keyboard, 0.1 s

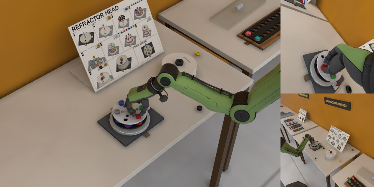R 2 1193 1111, 0 100 0, -99 0 17, 14, tips 15 32 125, 24 60 126, 6 62 125, -10 40 66. Base. Camera 1286, 1 70 71, 100 -1 0

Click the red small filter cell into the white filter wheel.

> x9 thumb 0 2 0 index 0 -2 0 middle 0 -1 0
